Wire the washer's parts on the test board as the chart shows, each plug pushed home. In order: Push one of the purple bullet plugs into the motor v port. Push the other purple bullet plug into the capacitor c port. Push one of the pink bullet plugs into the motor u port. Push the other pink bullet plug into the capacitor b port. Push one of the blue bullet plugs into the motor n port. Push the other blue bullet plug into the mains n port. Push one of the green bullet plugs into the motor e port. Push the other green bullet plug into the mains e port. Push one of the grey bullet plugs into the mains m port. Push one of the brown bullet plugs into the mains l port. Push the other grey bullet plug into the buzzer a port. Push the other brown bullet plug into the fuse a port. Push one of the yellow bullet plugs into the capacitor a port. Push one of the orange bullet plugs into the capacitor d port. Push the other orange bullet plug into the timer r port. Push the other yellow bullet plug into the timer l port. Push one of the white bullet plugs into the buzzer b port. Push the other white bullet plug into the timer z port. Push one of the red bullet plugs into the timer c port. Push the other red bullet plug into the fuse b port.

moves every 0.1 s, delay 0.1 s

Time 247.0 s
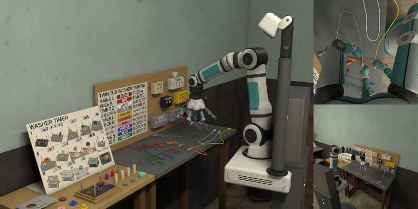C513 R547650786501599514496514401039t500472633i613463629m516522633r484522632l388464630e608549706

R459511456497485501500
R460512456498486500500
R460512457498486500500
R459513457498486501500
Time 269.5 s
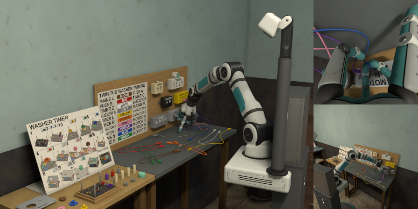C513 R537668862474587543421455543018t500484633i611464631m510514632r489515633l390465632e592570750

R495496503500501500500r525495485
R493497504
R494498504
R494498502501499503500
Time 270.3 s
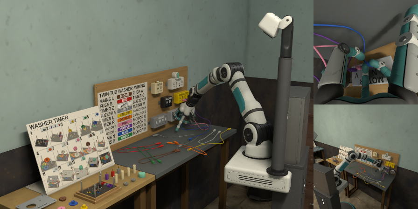C513 R533667864464582545426446540016t500483632i611464631m511512631r490512631l390465632e592571751

hold
R498495501m474504489r524500487
Rr524501488
Rm473505489r524502488
R498495502t500499501
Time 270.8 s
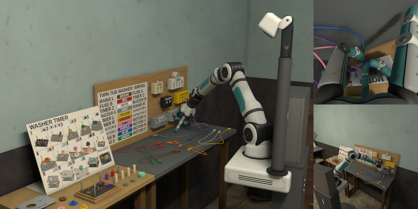C513 R532667864460579546428442538015t500484632i611464631m511511631r490511631l390465632e593571751

Rm473506490r524503489
R497496503502499505500
R495496504504497510500r524504490
R494496504505497511500t500499502m473507491r524505490
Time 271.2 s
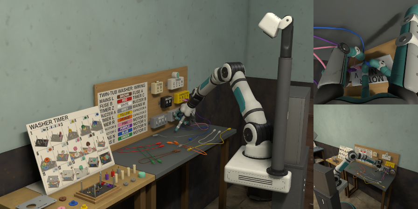C513 R532667864458578546429440537015t500483632i611464631m511511631r490511631l390465632e593571752

R493495505505498509500r524506491
R493495505504499506500m474508492r524508491
R493496505m474510494r524509492
Rt500501500m475511495r524511493
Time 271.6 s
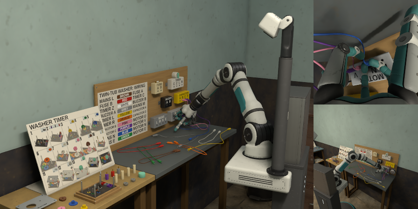C513 R531667865447570549436430531014t500482633i611464631m511508629r490508629l390465632e595571753

R494498503m475511495r525511493
R495498503m475512496r524511494
R495499503m476513497r524512495
Rt500501499r524513495
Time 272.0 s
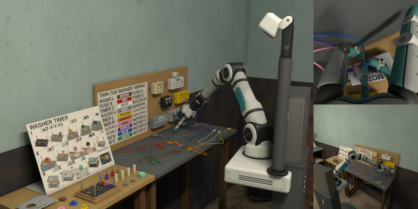C513 R530667866447569549436429531014t500483633i611464631m511509630r490509630l390464632e595572753

Rm476514498r524514496
Rm477515498r523514496
Rm477515499r523515497
R495499503t500500499m477516499r523516497
R497500501t500496499m480520499r520519498
R499501500t500491499m483524499r517523498
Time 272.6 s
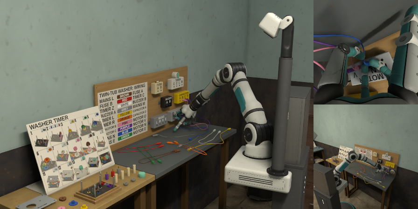C513 R531667866447569549437429531016t500482633i611464631m511510631r489511630l390464632e595571753

R500501499t500489500m486528499r514526498
R500500500m487526498r512525497
R499498500m488522498r512522497
R499497500m487518497r512519497
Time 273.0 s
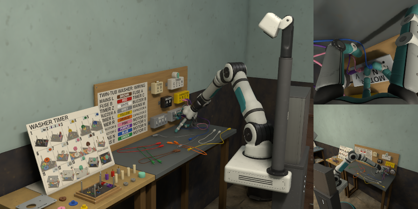C513 R533669865447569549437429531042t500471632i611464631m512528632r489527631l390464632e596571753

R499495500m488515498r512515498
R498495500m488512498r511513499
R498494499m488510499r511510500
R499494499i502499498m489508499r510508500
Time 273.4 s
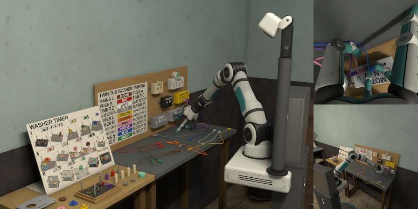C513 R533670864447569549437429531050t500471632i611464631m512533632r488532631l390464632e596571753

R500493498m490506499r510506500
R502492496t500502500m498502500r502502501l498499498
R505488491499498501500i500500499m504494500r496495500
R507484484497496501500i499500500m506492499r494492499l499499499
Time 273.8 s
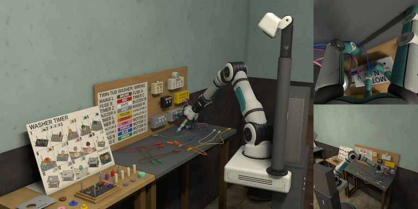C513 R534669863447569549436429531051t500472633i612464630m512535634r487533634l390464632e597569751

R505484474496493501500m506492499
R501484467494489500500t500501500i501499499r498496499
R500483460492482498500t500499500i505499496r499499500l498500498
R503483456489476496500t500499500m498497500r502497500l498500498
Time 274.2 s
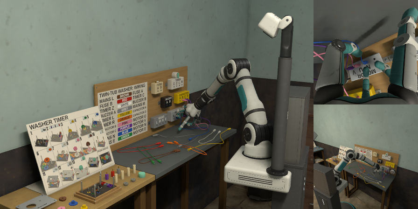C513 R535662851440572536433431527044t500473633i608465633m519526633r482526633l389464631e601564745

R514488459490478495500t500502500i503499497m500499500r500499500l499500499
R525494466495483494500i500500499
R526498471498481491500t500499500i501499499m499498500r501498500l497499497
R520501473498475487500t500498500m498498500
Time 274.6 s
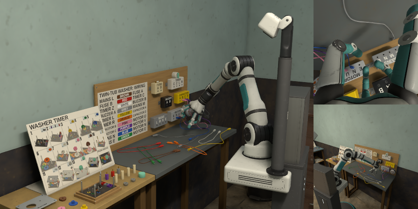C513 R541658836439578512423438514042t500474632i612464630m518525633r482524633l390464631e604561741

R513502477499470485500
R508502480501469485500
R504502481503469485500
R501503482505468485500
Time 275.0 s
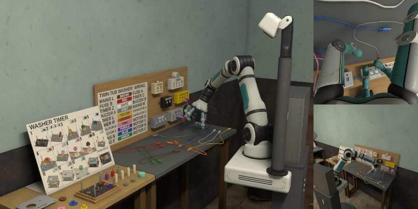C513 R547659825456589491413455480040t500472633i613463629m517523633r484523633l389464631e603561742

R499504483507468486500
R498504484509469487500
R497504484510469488500
R496505484511469489500
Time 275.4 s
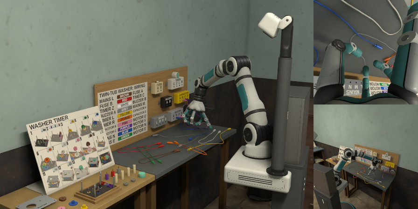C513 R548661818482597486426477437040t500472633i613463629m516523633r484522633l389464631e597562740

R496507485512471491500
R496508487512474493500
R496509489510478495500
R497510492508483497500
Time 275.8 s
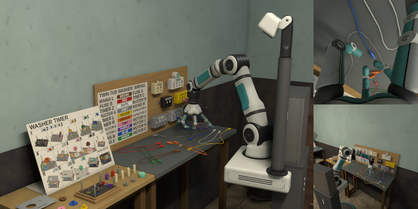C513 R547665812499600499458499409040t500472633i613463629m516523633r484522633l389464631e595559733

R499508495504490498500
hold
hold
hold
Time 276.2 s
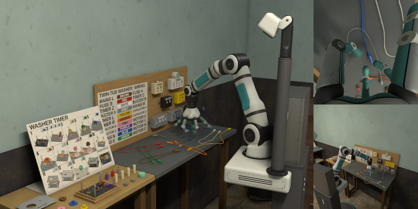C513 R546668810502600506475507404040t500472633i613463629m516523633r484522633l389464631e594558731

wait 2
R501500500
hold
R501499500
hold
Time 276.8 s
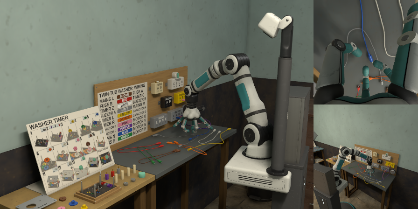C513 R546668810502600506474506404040t500472633i613463629m516523633r484522633l389464631e594558731

hold
R500508499501500501500
R499517499
R499521499
R499521499
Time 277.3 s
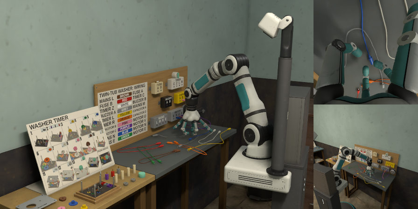C513 R545674810502600507474507404040t500472633i613463629m516523633r484522633l389464631e592559733

R500517499
R501511499501501500500
R501506499
R500503499500500500500
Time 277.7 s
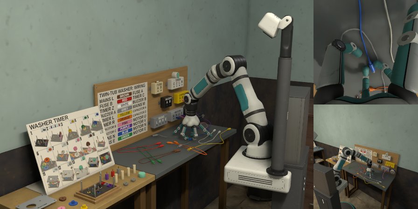C513 R545680810502600507473508404039t500472633i613463629m516522633r484522633l389464631e591561735

R500502500
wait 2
Rt500502500m499499501r501499501l498499498
Rt500505500m497497500r503496500
Rt500508500m495494500r505494500
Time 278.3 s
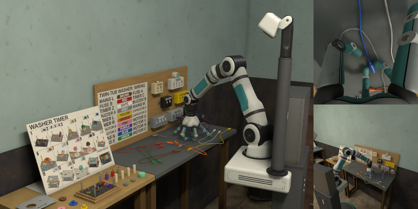C513 R545680810502600507474507404039t500473633i613463629m517522632r484522632l389464631e591561735

R501501500t500504500m494493500r503496500l499500499
Rt500504500m497497501r502497501
R501501500t500504500m501502500r503497500
Rt500500499m499500500r501500500
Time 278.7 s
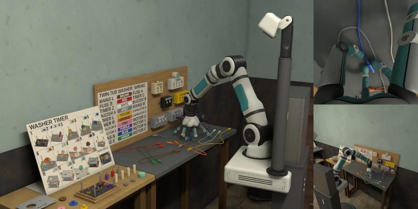C513 R545680810502600507474507404026t500479633i613463629m513516632r487517632l388464630e591561735

Rt500502499i498501502m497497499r502498499l500499500
Rt500503497i495502505m495495498r503497498l503501503
Rt500504497i493503506r504496497l506502505
Rt500503498i493502506m496496498l507503506
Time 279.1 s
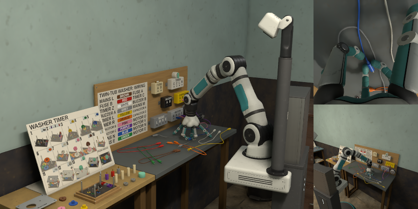C513 R545681810502600507474507404020t500483631i610464632m512514631r488514632l390464632e591561735

Ri494502505r504498498l506502505
Ri494502505l506502505
Rt500501500r504498499l506502504
Ri495502504m496498499
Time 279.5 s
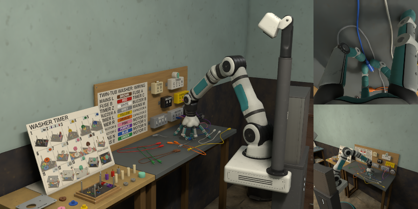C513 R545681810502600507474507404018t500485630i605466636m512513631r488513631l395466636e591561735

Rt500501500m495498498r504498498l504501503
Rt500502500l506502504
R501499499t500502499i496501503m495497498r505498498
R501496499t500502499l504501503
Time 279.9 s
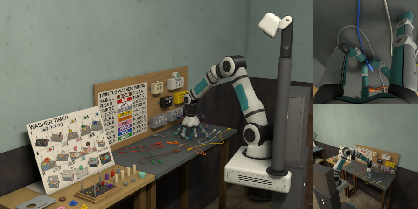C513 R545680810502600508474508404016t500485630i604467637m512512631r488512631l398467638e591561735

R501491499t500497503i510497491m498502501r502502501l490497492
R501486500t500496503m497503501r503503501l488496490
R501480500t500496503i508497493r503503501l492497493
R501478500t500499501i503499497m496502500r504502500l496499496
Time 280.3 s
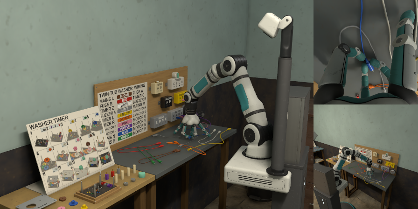C513 R545677810502600507474507404019t500484632i607466635m512513633r488513633l392465634e592560733

R501480499i503499497l496499496
R501485499m495500499l496499496
R500491500i507498494r505500498l498499498
Rm494499498l498499498
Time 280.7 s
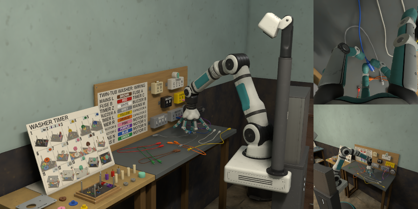C513 R545669810502600507474507404021t500483633i607465634m512515634r488515634l391465633e594558731

Ri504499496m494499497
R501499499i502499497r506499497l496499496
Ri502499498m494499497
Rm493499497
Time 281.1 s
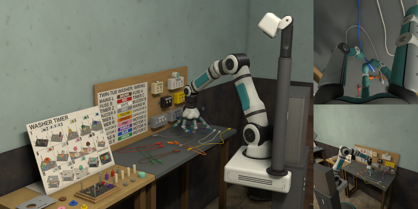C513 R545668810502600507474507404021t500483633i610465632m512515634r488515634l391465633e594558730

Rr507498497
R501497500
R500483501499503500500m493499496
R499468502497508501500r507498496
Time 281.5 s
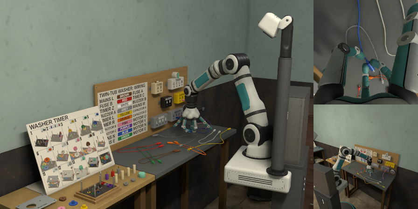C513 R545667810502600507473507404020t500483633i613463629m512514634r488515634l391465633e594557730

R496461506494518503500m492499496r508498496
R494463509492526504500m492499496
R493471511491531506500r508498496
R492479512491534507500
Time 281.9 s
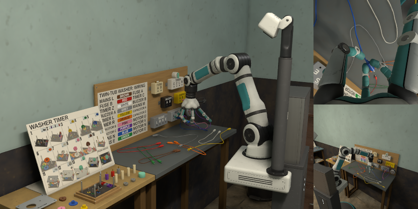C513 R543653812499600499450499413020t500483633i613463629m511514633r488515633l391465633e595557731

R492484513491534509500m491499497r509497496
R491488512492534510500
R491492512494534511500
R490494512496534512500t500500499m491498496r509497495
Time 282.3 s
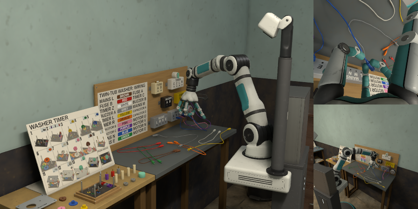C513 R539646817484598490415481450020t500483633i613463629m511514633r489514633l391465633e595560736

R489497513497535512500m490498496
R488498513499535512500r510497495
R486500514501534512500m490499495
R484502515502533512500
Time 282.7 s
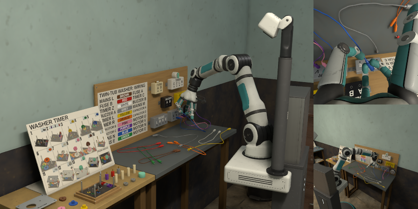C513 R533645823464593500407464500019t500483632i613463629m511513633r488514633l391465633e598559735

R481506516504532512500
R479508517505529510500r511498494
R477509517504522507500
R477510516503514505500m489500495
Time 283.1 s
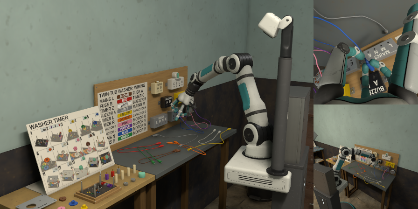C513 R524647831454586524424449539019t500483632i613463629m511513633r489514633l391465633e597557732

R482507513502506502500
R488502508r511498494
R492498505501500500500r512498494
R494498503
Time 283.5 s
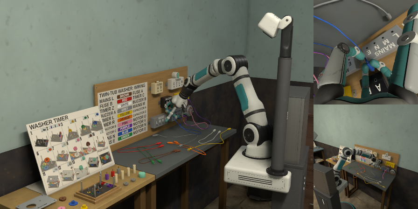C513 R516650838455583531432445548019t500483632i613463629m511513633r489514633l391465633e593561736

R497497502m488500495
R499497501
R502495500500500501500
R503493499501500502500r513498494
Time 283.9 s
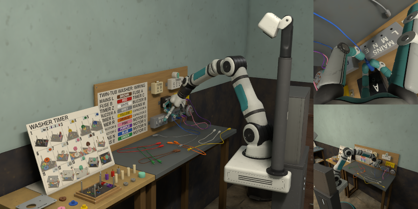C513 R514649839455583532432445547019t500483632i613463629m511514633r489514633l391465633e592561737

R504491498
R504490498501500501500m487500495
R503490499501500502500t500501501
R502490499502500502500m487500495r513499494
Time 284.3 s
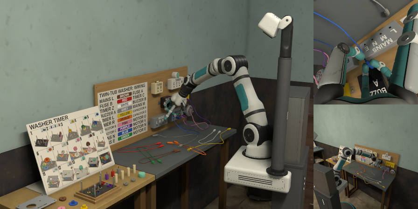C513 R515646838453582532433443547018t500483631i613463629m511514633r489513633l391465633e594560735

R504492498
R507496495t500498502m486500494
R510503489499500499500t500497503r514499493
R512512484498500498500m486499493
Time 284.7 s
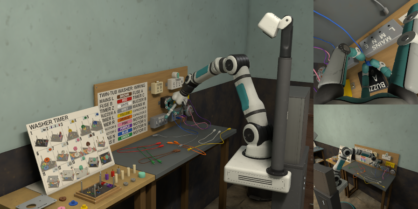C513 R517645838452581534433441546019t500484632i613463629m511515634r489514634l391465633e595559734

R507524483497500496500r514499492
R500532485496500495500m486498492
R494536487496500494500
R492534490496500494500m486498492
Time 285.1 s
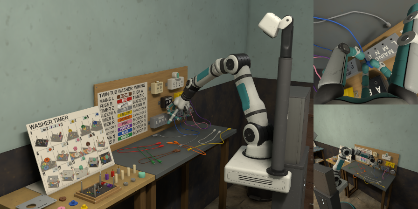C513 R519654831456585530430447548020t500483633i613463629m511515634r489514633l391465633e595559733

R490528494497500496500
R489521497498500497500t500499500r515499492
R493510499
R498502500m486497492
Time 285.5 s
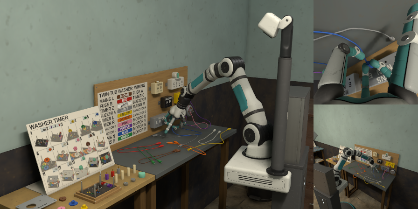C513 R515667828463589526427454551020t500483633i613463629m511515633r489514633l391465633e589563737

hold
Rt500501500m485497491
hold
R500499500r516499492
R497497501500497500500
